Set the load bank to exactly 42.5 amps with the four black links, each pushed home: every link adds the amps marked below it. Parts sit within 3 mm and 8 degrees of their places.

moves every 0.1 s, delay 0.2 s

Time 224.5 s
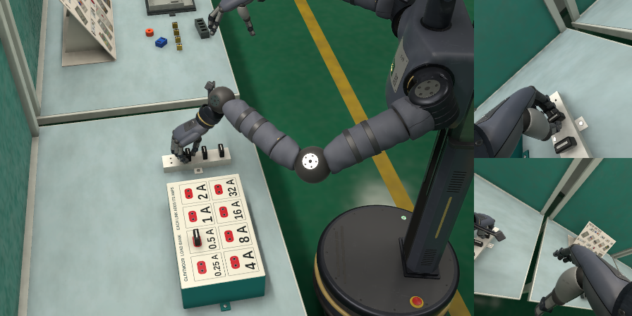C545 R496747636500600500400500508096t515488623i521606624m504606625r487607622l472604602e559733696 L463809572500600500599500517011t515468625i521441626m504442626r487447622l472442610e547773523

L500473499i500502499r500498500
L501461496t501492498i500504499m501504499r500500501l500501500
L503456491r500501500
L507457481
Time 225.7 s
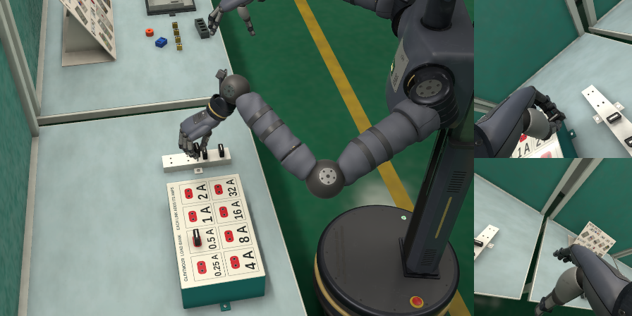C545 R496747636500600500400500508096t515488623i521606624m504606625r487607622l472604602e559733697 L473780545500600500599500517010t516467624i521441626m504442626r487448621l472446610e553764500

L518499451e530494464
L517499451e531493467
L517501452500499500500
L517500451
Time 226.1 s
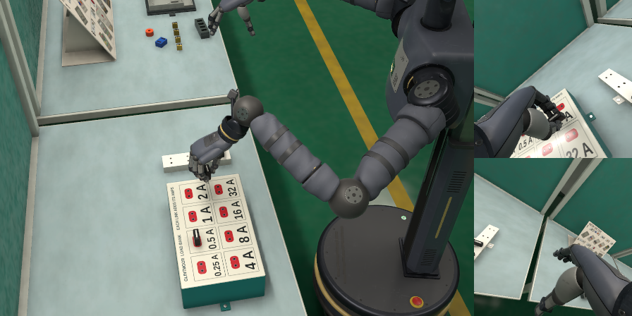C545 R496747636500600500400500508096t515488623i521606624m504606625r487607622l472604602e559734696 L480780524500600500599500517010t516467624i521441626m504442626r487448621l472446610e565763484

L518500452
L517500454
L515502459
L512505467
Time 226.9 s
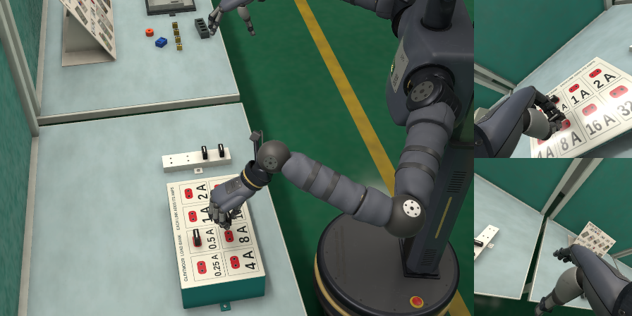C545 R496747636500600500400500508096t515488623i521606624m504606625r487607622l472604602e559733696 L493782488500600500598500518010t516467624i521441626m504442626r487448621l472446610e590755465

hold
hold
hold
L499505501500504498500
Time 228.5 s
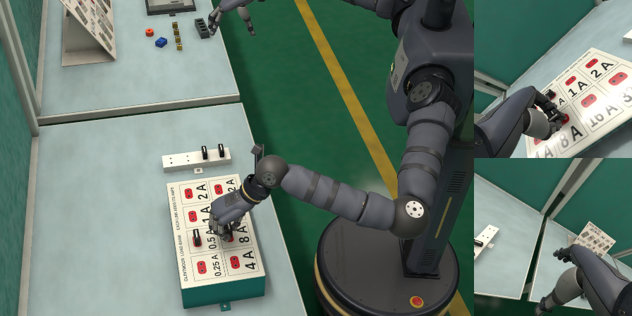C545 R496747636500600500400500508096t515488623i521606624m504606625r487607622l472604602e559733696 L493789486503600500599497511009t516466624i521442626m504442626r487448621l472446610e591756465

L500515500i497523489m501514494
L501516501t504462480
L500518500i499524489
L500517501
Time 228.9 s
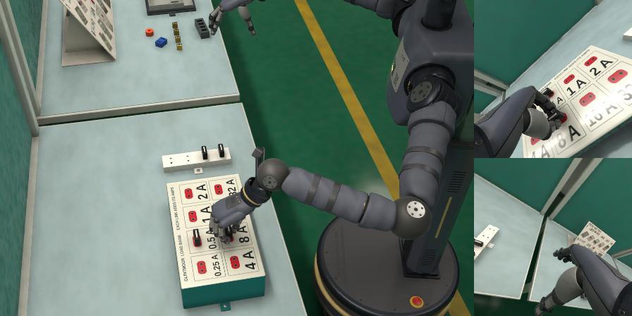C545 R497746636500600500400500508096t515488623i521606624m504606625r487607622l472604602e559733697 L494793486502600500599498511007t516464624i524442626m505442626r487448621l472446610e592757465

Lt504461479i496522490
L500516501
hold
hold
L499507500
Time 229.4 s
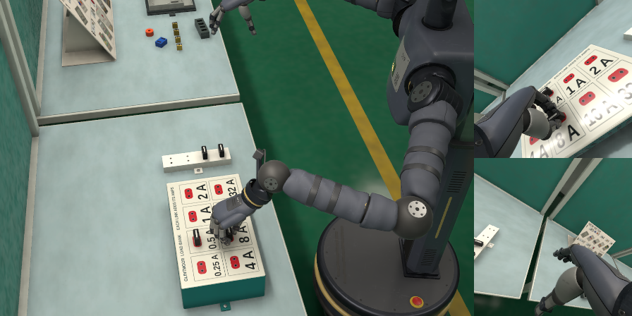C545 R497746637500600500400500508096t515488623i521606624m504606625r487607622l472604602e559733697 L494793486501600500599499511007t516464624i521442625m505442626r487448621l472446610e593757465

L499499500
L499498500
hold
hold
hold
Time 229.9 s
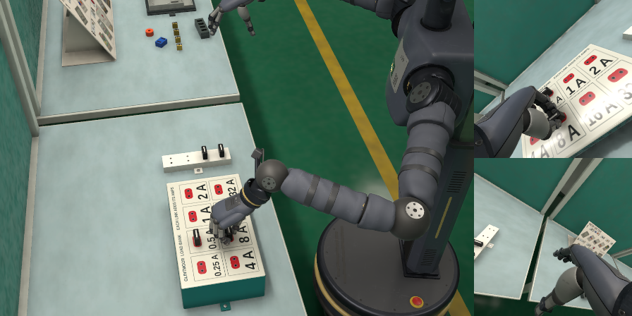C545 R496747636500600500400500508096t515488623i521606624m504606625r487607622l472604602e559734696 L493793486503600500599497511007t516465624i521442625m505443626r487448621l472446610e592757465

L500500500t503470487i499518493m500510495
Lt501489497i500506498m500504499
Lt500501500i500499500m500499500r500499500l500499500
L500501501t500502500i499498500m500498500r500497500l500497500
Lt500502500i499497500m500497500r500496500l500496500
L500499500t500503500i500496500m500496500r500495500l500495500
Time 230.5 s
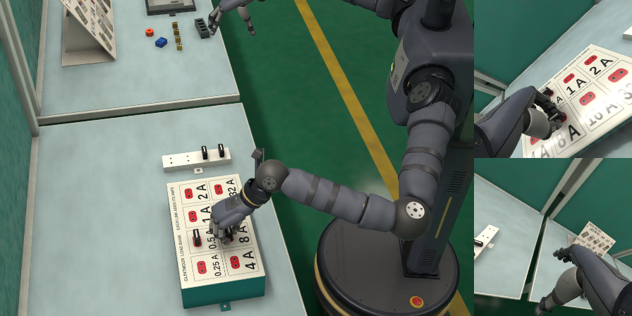C545 R496747636500600500400500508096t515488623i521606624m504606625r487607622l472604602e559733696 L493793486503600500599497511010t516466625i522441626m505441627r487448621l472446610e592756465

L500490500t499511499i500489499m500489499r500486500l500485500
L500480503t499510500m499490499l500487500
L497477516r500490500
L494482532500499500500i500498500r500494500l500494499
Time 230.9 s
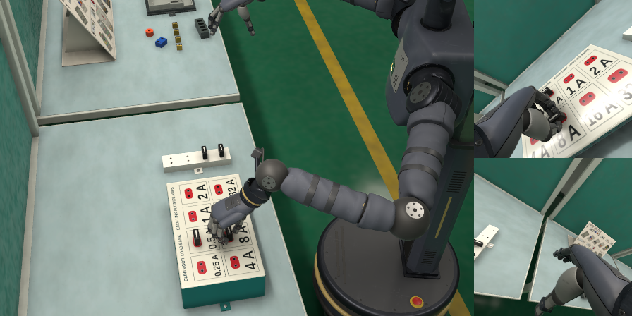C545 R496747636500600500400500508096t515488623i521606624m504606625r487607622l472604602e559733696 L493791486503600500599497511021t516471624i521435626m505435626r487440621l472438610e592756465

L490490545r500496500e475509514
L489497551500499501500
L489499554500499501500
L489500554
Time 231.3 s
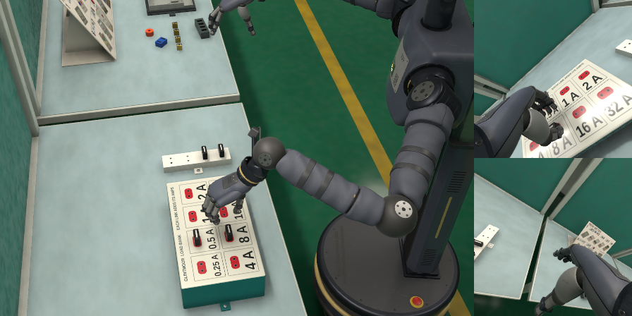C545 R496747636500600500400500508096t515488623i521606624m504606625r487607622l472604602e559733696 L491784498503600501599497512035t515478624i521428625m504429626r487429621l472427609e584758469

L489500554500499500500
L489500554500498500500
L489500555
L489500554499499501500
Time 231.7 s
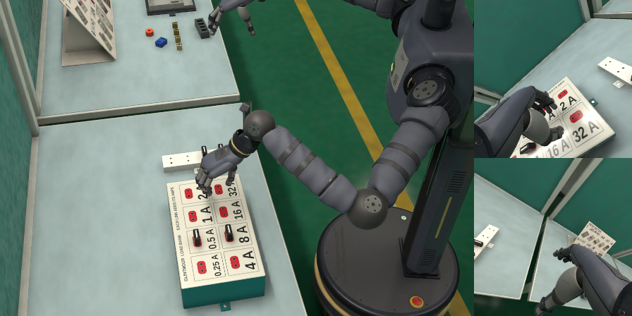C545 R496747636500600500400500508096t515488623i521606624m504606625r487607622l472604602e559733697 L486784521502600501599498513035t515479624i521428625m504429626r487428621l472426609e571764479

L489501554
L489502554500499501500
L489506553
L489511551500499501500e480502538
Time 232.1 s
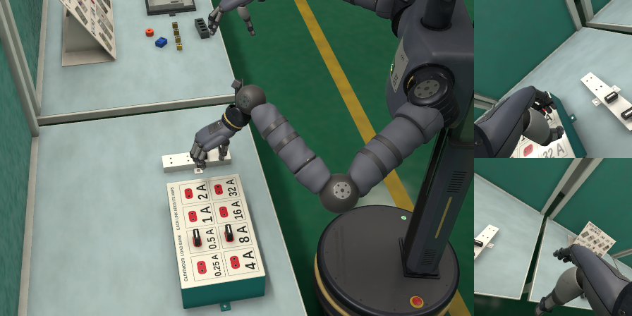C545 R496747636500600500400500508096t515488623i521606624m504606625r487607622l472604602e559733697 L481784544501600500599499515035t515479624i521428625m504429626r487428621l472426609e557767495

L491521547500499501500e486505534
L492528541500499501500
L495532528500499500500
L497531515500499500500
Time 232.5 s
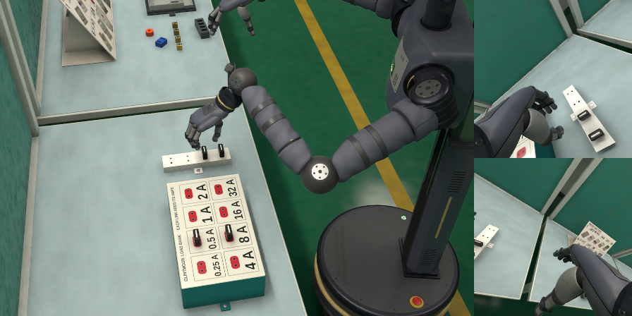C545 R496747636500600500400500508096t515488623i521606624m504606625r487607622l472604602e559733697 L476790568501600500599499517035t515478624i521428625m504429626r487428621l472426609e548770514

L499524506501499501500
L500516502
L500506500
hold
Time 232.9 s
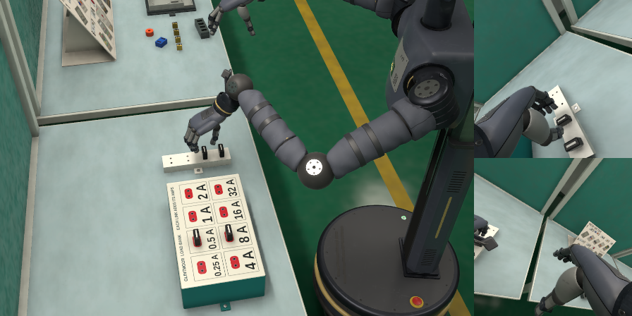C545 R496747636500600500400500508096t515488623i521606624m504606625r487607622l472604602e559733697 L475801574500600500598500518035t515478624i521428625m504429626r487428621l472426609e549774518

hold
L501508500t500495500i500503500m500505500r500504500l500505500
L501516500t500494500i500504500l500506500
L500516500i500504500m500506500r500505500l500506500
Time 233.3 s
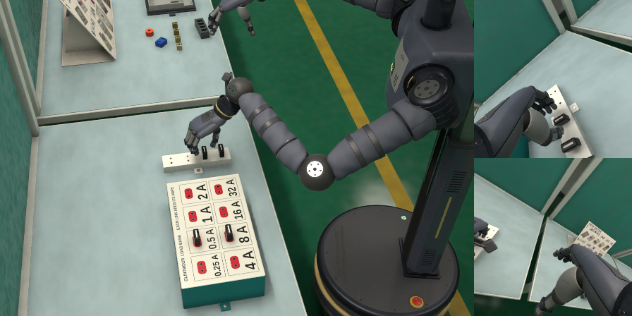C545 R496747636500600500400500508096t515488623i521606624m504606625r487607622l472604602e559733697 L475803575500600500598500518035t515478624i521428625m504429626r487428621l472426609e549775518

L500510500t500495500i500504500m500506500r500504500l501505500
L500506500t500496500i500504500m500506500r500504500l501505500
Lt500496500i500504500m500506500r500504500l500505500
Lt500496500i500504500m500506500r500504500l500504500
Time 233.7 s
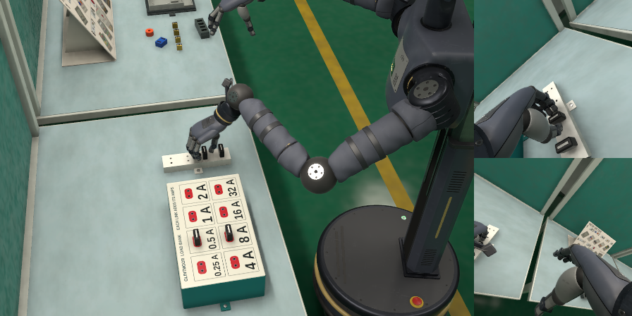C545 R496747636500600500400500508096t515488623i521606624m504606625r487607622l472604602e559733697 L475809575500600500598500518023t515472624i521433625m504436626r487434621l472433609e551777518

Lt500496500i500504500m500506500r500504500l500504500
Lt500495500i500504500m500501499r500505500l500504500
Lt499500500i500504500r500505500l500504500
L501499500i500504500r500505500l500504500
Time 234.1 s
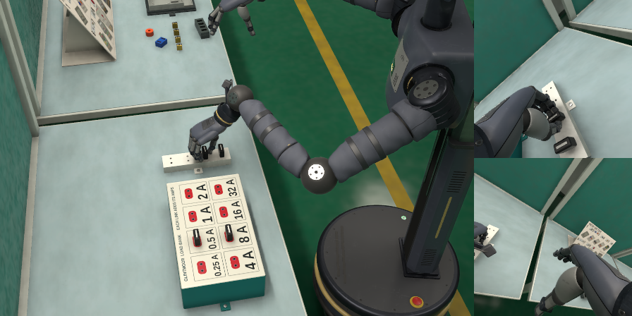C545 R496747636500600500400500508096t515488623i521606624m504606625r487607622l472604602e559733697 L475809574500600500598500518013t516468625i521438625m504442626r487439621l472439609e551777518

L501497500t500495498i500500499m500503499r500504500
L500486500t501489497i499501499m500504499
L500473499
L500463497t501492498i500503499e491482497
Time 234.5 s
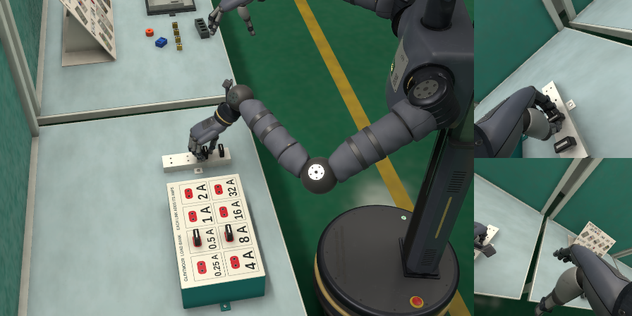C545 R496747636500600500400500508096t515488623i521606624m504606625r487607622l472604602e559733697 L475809575500600500598500518012t515468625i521441625m504441625r487445621l472444609e551777518

L499459492i500504499
L497459482t500493498
L496463472
L494471463
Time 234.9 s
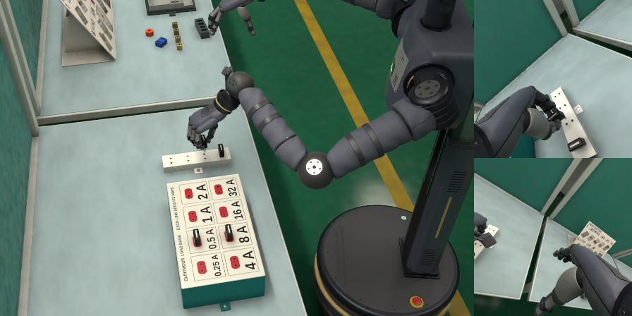C545 R496747636500600500400500508096t515488623i521606624m504606625r487607622l472604602e559733696 L475793572500600500598500518010t516465624i521439625m504441626r487446621l472444609e547769515

L493480458
L493488454
L493493453
L493497452e512493474
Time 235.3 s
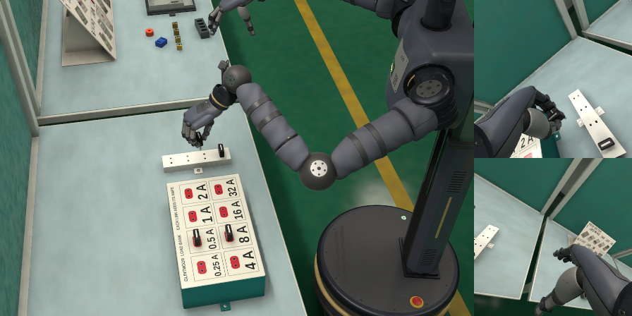C545 R496747636500600500400500508096t515488623i521606624m504606625r487607622l472604602e559733696 L473782558500600500598500518010t516465624i521439625m504441626r487446621l472444609e549765509

L493500453
L493501455
L494504460
L495505468
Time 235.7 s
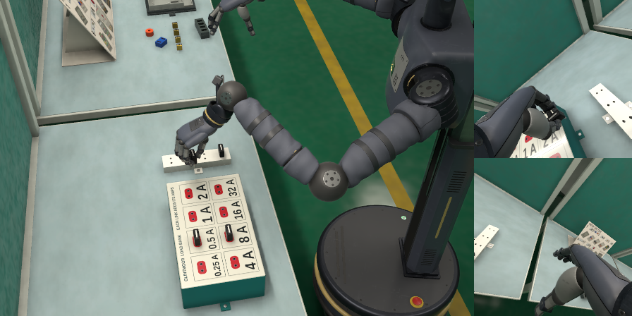C545 R496747636500600500400500508096t515488623i521606624m504606625r487607622l472604602e559733697 L469780538500600500598500518010t516465624i521439625m504441626r487446621l472444609e554763498

L496507476
L498507486
L499507493
hold
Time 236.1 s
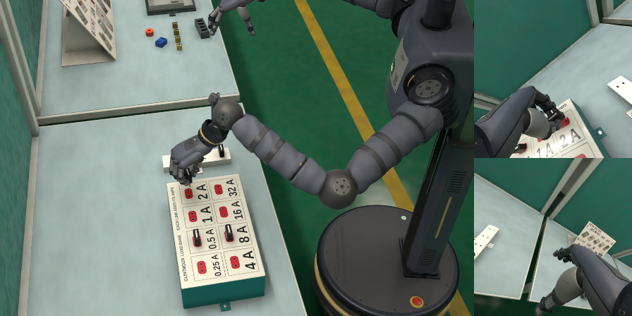C545 R496747636500600500400500508096t515488623i521606624m504606625r487607622l472604602e559733697 L467783524500600500598500518010t516465624i521439625m504441626r487446621l472444609e558763492

L500501500
hold
Lt499493499
L500500500500501500500
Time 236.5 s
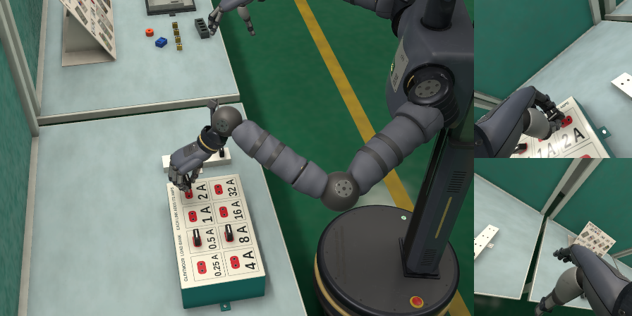C545 R496747636500600500400500508096t515488623i521606624m504606625r487607622l472604602e559733697 L467784522500600500598500518010t516465624i521439625m504441626r487446621l472444609e558763491

L501504501499506500500
L501509501498511500500
L501509501499509500500
L500507500
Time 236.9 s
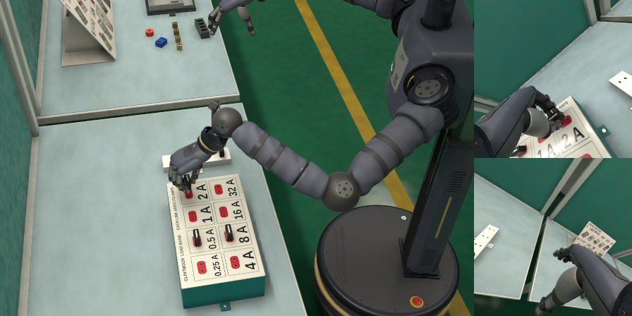C545 R496747636500600500400500508096t515488623i521606624m504606625r487607622l472604602e559733697 L467786522500600499599500512010t515466625i521440625m504441626r487446621l472444609e559764491

L500505499
L500504500
hold
L500501500
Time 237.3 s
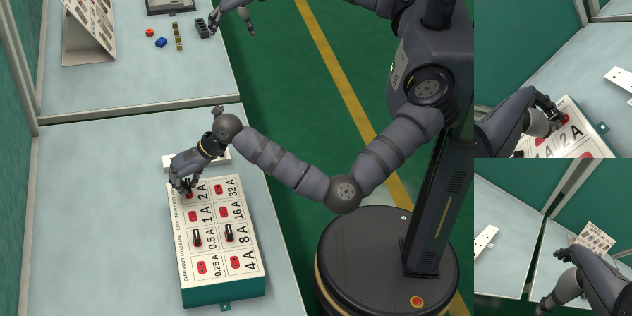C545 R496747636500600500400500508096t515488623i521606624m504606625r487607622l472604602e559733697 L467789522500600499600500507010t515466625i521440625m504441626r487446621l472444609e560765490

hold
hold
L500503500t500489496i500506498m500505498
L501507500t501477490i499512495m500508496
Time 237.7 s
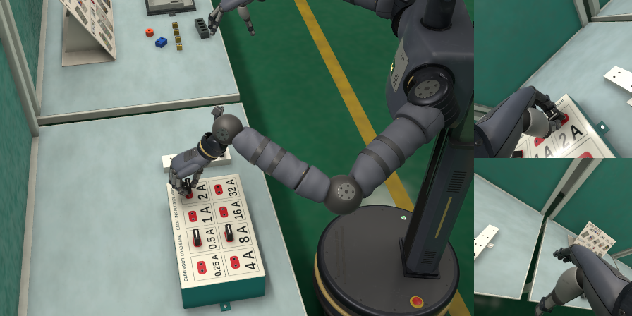C545 R496747636500600500400500508096t515488623i521606624m504606625r487607622l472604602e559733697 L467789522500600499600500507010t515466625i521440625m504441626r487446621l472444609e560765490

L501510500t503465482i499520492m500512495
L501513501t504462480i499522491m501513494
L500515501t504463480i499522490m501514494l500501500
L500515500i499523490r500501500
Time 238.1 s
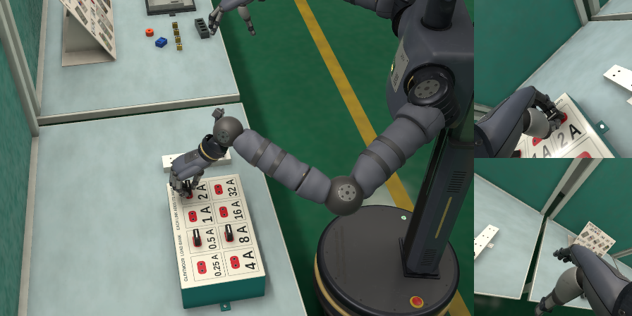C545 R496747636500600500400500508096t515488623i521606624m504606625r487607622l472604602e559733697 L467791522500600499600501507008t515463624i521440625m503441626r487446621l472444609e561766490

L500517500
L500516500
L500515500
Lt506463479i501521491
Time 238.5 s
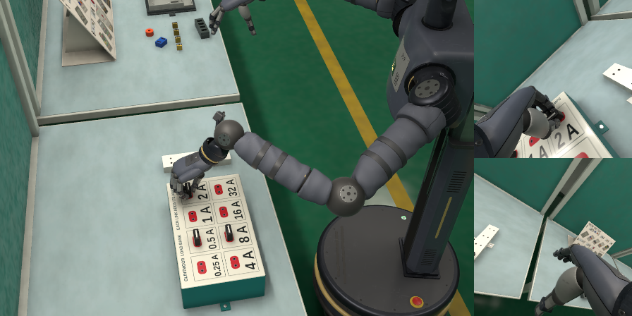C545 R497746636500600500400500508096t515488623i521606624m504606625r487607622l472604602e559733697 L467793523498600499600502507007t514463624i518440625m503441626r487447621l472445609e561767490

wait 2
L499506499
L499499499
L499498499
hold
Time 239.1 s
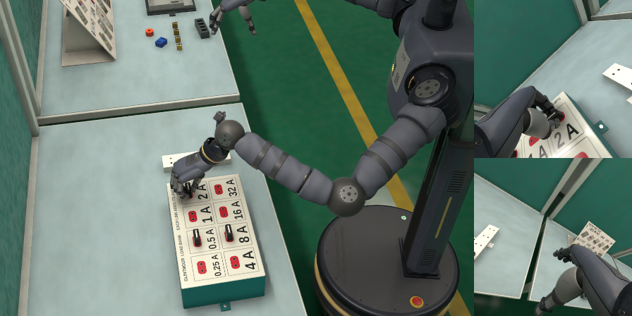C545 R497746636500600500400500508096t515488623i521606624m504606625r487607622l472604602e559733697 L467793523498600499600502507007t514462623i517439625m503441626r487447621l472445609e561767490

hold
hold
Lt504471486i502517493m502511495
L500500500t501490497i501506499m501504499
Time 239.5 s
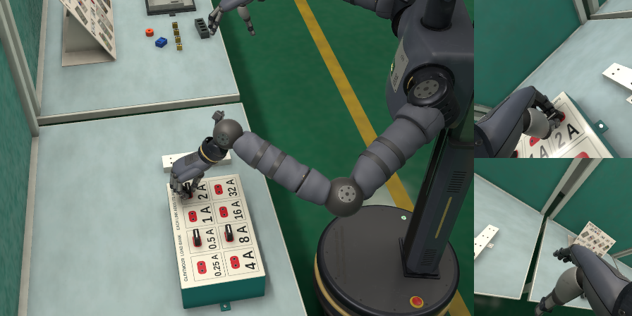C545 R496747636500600500400500508096t515488623i521606624m504606625r487607622l472604602e559733697 L467793523500600499600500507008t515463624i517439625m504441626r487447621l472445609e561767490

Lt500501500i500499500m500499500r500499500l500499500
Lt500502500i499498500m499498500r500497500l500497500
Lt500502499i499497499m499497499r500496500l500496500
L500499500t500503500i499496500m499496500r500495500l500495500
L500490500t500513500i501488500m500489499r500486500l498486500
L501480502i503491500m501491499l500486500e496490499
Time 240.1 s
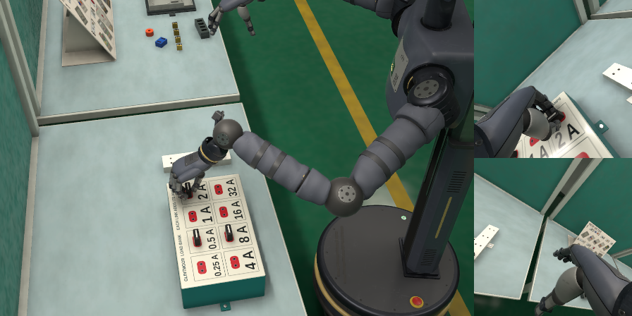C545 R496747636500600500400500508096t515488623i521606624m504606625r487607622l472604602e559733697 L467793522500600499600500507014t515466624i517436625m503438626r487444621l472442609e561767490

L505477513500499500500t500508500i503497500r500489500e494489501
L510481526500498500500i503501500l501496500
L514489538500498500500
L516496543500498500500
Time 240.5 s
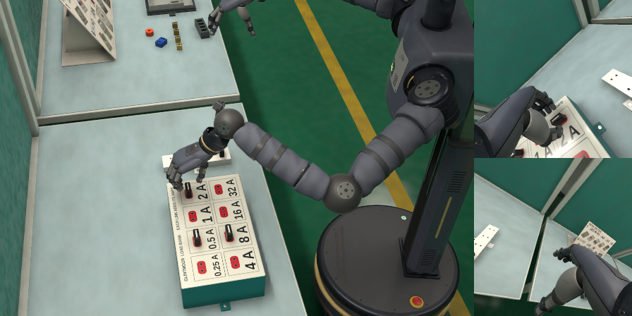C545 R496747636500600500400500508096t515488623i521606624m504606625r487607622l472604602e559733697 L468786526500600499600500508034t515478624i519428625m503428625r487429621l472427609e560764490

L517500546500498500500
L517501546500498499500
L517503546500498499500
L517504545500498500500
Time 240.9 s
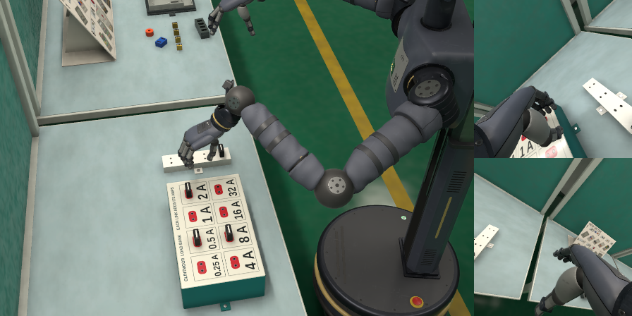C545 R496747636500600500400500508096t515488623i521606624m504606625r487607622l472604602e559733697 L475784544499600499599501511035t515478624i521429625m503428625r487428621l472427609e556765496

L517509545500498500500
L516514543501498500500
L515522539501498500500e495511521
L513527533500498500500
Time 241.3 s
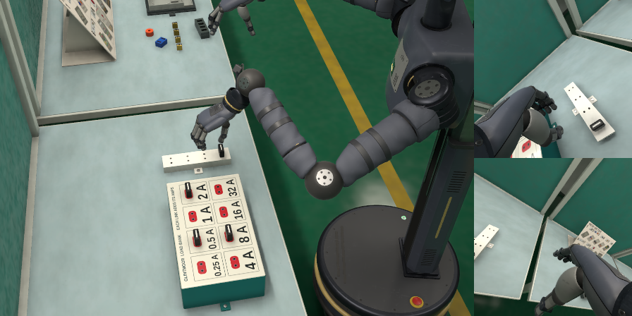C545 R496747636500600500400500508096t515488623i521606624m504606625r487607622l472604602e559733697 L482787564500600499599500514035t515478624i521429625m503428625r487428621l472427609e552769506

L509529523500498499500
L505528513501498499500
L502521505
L501513502
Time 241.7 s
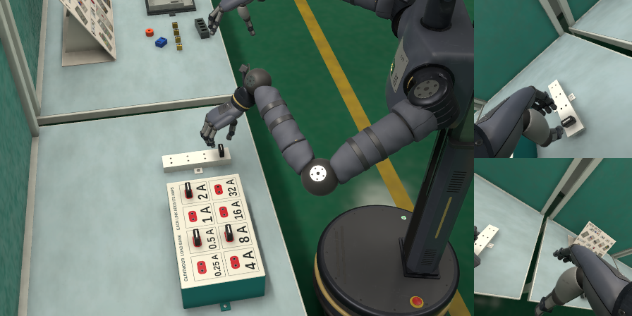C545 R496747636500600500400500508096t515488623i521606624m504606625r487607622l472604602e559733696 L487798576500600500598500517035t515478624i521429625m503428625r487428621l472427609e551775514

L500506500
hold
hold
hold
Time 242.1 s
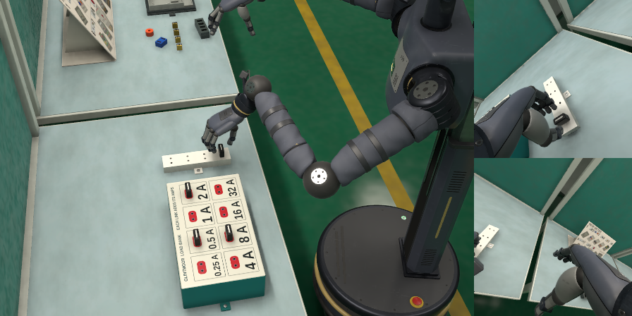C545 R496747636500600500400500508096t515488623i521606624m504606625r487607622l472604602e559733696 L487803577500600500598500518035t515478624i521429625m503428625r487428621l472427609e552778514

L500508500t500496500i500504500m501505500r500505500l500506500
L500515500
L501516500t500496500m500505500r500505500l500505500
L500511500t500497500i500503500m500505500r500505500l500505500
L500506500t500497500i500503500m500505500r500505500l500505500
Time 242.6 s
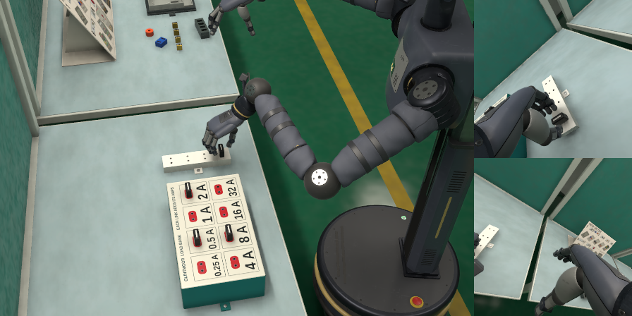C545 R496747636500600500400500508096t515488623i521606624m504606625r487607622l472604602e559733696 L487806577501600500598499518028t515475624i521432625m504432625r487432621l472431609e553779514

Lt500497500i500503500m500505500r500505500l501505500
Lt500497500i500503500m500505500r500505500l501505500
Lt500497500i500504500m500505500r500505500l500505500
Lt500497500m500505500r500505500l500505500
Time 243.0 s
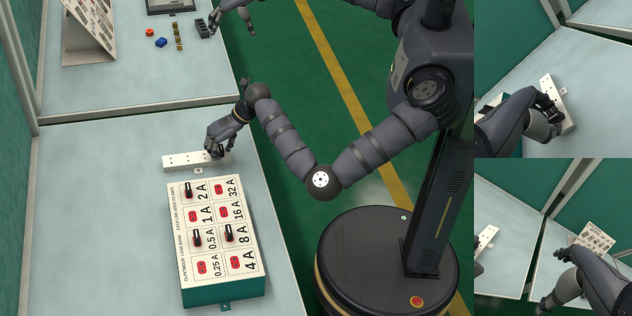C545 R496747636500600500400500508096t515488623i521606624m504606625r487607622l472604602e559733697 L487809577500600500598500518020t515472624i521435625m504438625r487438621l472437609e554780514

Lt500496500i500504500m500505500r500505500l500505500
L500499500t500496500i500504500m500500499r500505500l500505500
L500497500t500501500i500504500m500500499r500505500
L501486500i500504500
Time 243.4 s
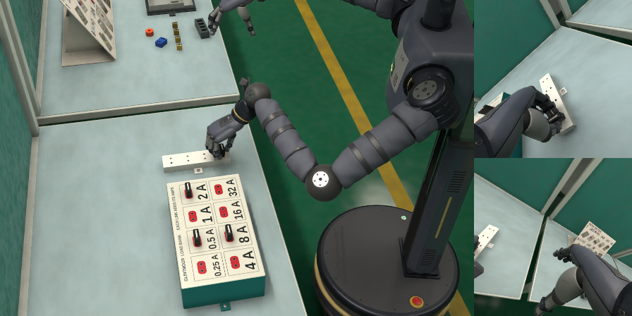C545 R496747636500600500400500508096t515488623i521606624m504606625r487607622l472604602e559733697 L487809577500600500598500518012t515469624i521440625m504442626r487445622l472444609e554780514

L500473499t500495499i500500499m500503500r501500500l500499500
L500460496t501489498i500501499m500504499r500499500e490481498
L500454489m500503499
L500455476t500492498i500503499m500504498
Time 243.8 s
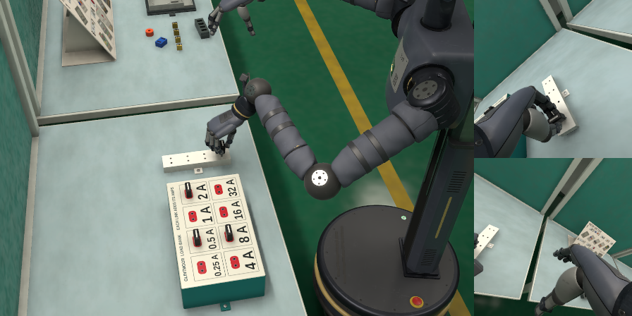C545 R496747636500600500400500508096t515488623i521606624m504606625r487607622l472604602e559733697 L487803577500600500598500518012t515470624i521442625m504442625r488449622l472447609e553778514

L499462464t500494498i500504499
L499472454
L499482448
L499491445
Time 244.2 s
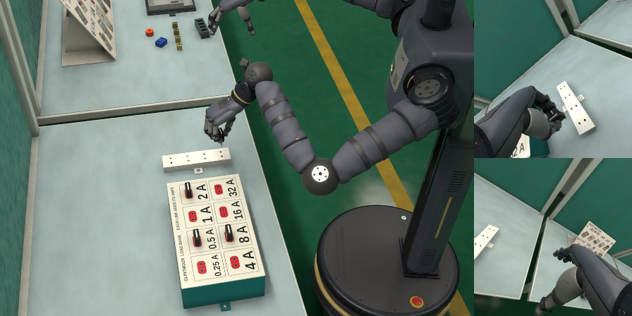C545 R496747636500600500400500508096t515488623i521606624m504606625r487607622l472604602e559733697 L487785567500600500598500518010t515467624i521441625m504442626r487448622l472446609e551770509

L499497445e523493462
L499501448
L500502453
L500505462
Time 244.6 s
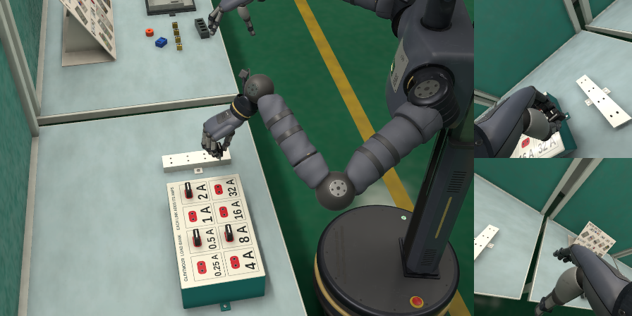C545 R496747636500600500400500508096t515488623i521606624m504606625r487607622l472604602e559733697 L487780545500600500598500518010t515467624i521441625m504442626r487448622l472446609e558767493

L500507471
L499508483
L500507492
L500504498
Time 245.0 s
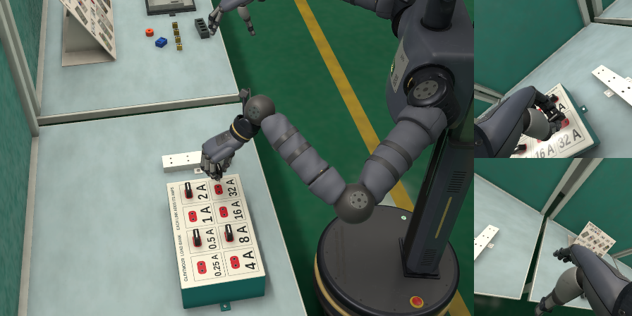C545 R496747636500600500400500508096t515488623i521606624m504606625r487607622l472604602e559733697 L487782528500600500598500518010t515467624i521441625m504442626r487448622l472446609e567766483

hold
L500500500
hold
L500501500
L499505500499505499500
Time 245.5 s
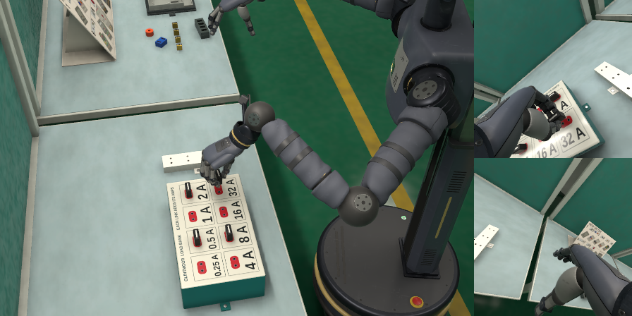C545 R496747636500600500400500508096t515488623i521606624m504606625r487607622l472604602e559733697 L486784526500600500598500518010t515467624i521441625m504442626r487448622l472446609e568766482

L499509500498509498500
L500509500498507498500
L500507501
L500505501
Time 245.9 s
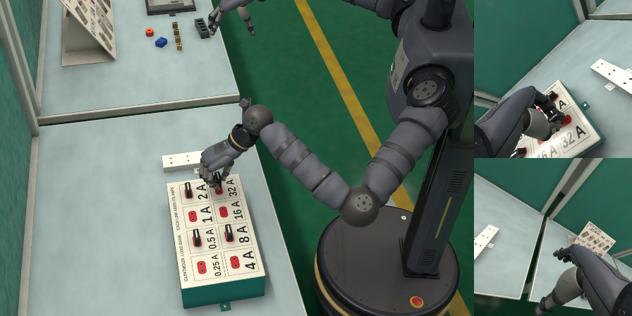C545 R496747636500600500400500508096t515488623i521606624m504606625r487607622l472604602e559733696 L486787526502600498599498510010t515467624i521441625m504442626r487448622l472446609e569766482

L500504500
Lt499494499
hold
L500500500
